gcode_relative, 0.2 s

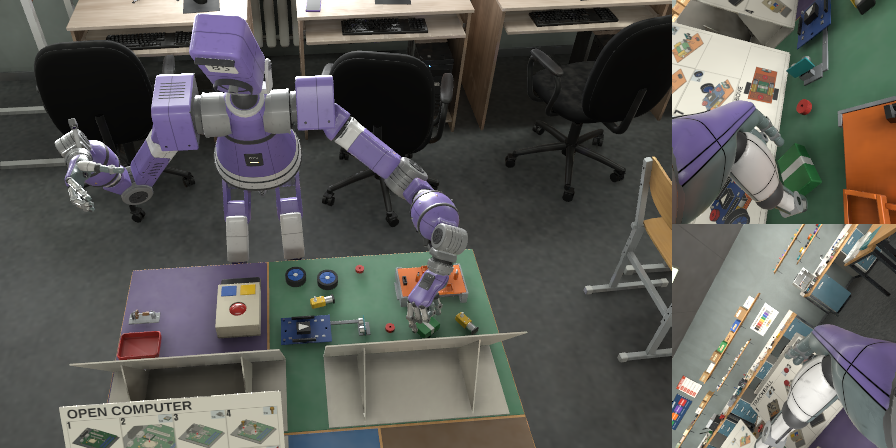R 348 -336 353, 50 87 3, 87 -50 -2, 96, tips 15 -12 123, 21 106 124, 4 106 125, -13 107 122. L 573 436 36, 25 18 -95, -58 81 0, 46, tips 15 -5 125, 15 -88 126, 6 -44 74, -10 -40 66. Base. Camera 1548 144 1363, -71 5 -70, 7 100 -1

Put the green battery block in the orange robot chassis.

T2 G91 G1 X0.7 Y0.7 Z-10.2 A0.0 B0.0 C0.0 S45.6
